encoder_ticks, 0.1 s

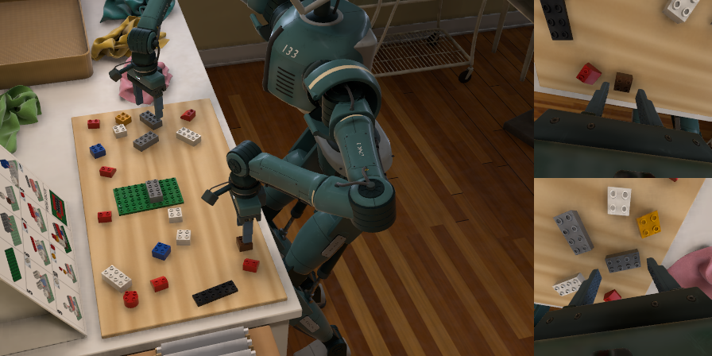R joints 110 47 -124 110 -83 68 29, 427 -222 868, -1 -1 -100, 48 -88 1, 78. L joints 86 84 -97 138 -98 83 -125, 290 302 868, 0 0 -100, -1 -100 0, 46. Torso joints 346. Base. Camera 584 1429 2035, -22 -72 -66, -96 27 3
3302,2585,637,3304,1101,2827,2380,78,3027,3000,948,3621,932,2994,622,46,346,0,0,2048

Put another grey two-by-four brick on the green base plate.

3296,2583,635,3303,1097,2822,2382,78,3026,3000,948,3621,932,2994,622,46,345,0,0,2048
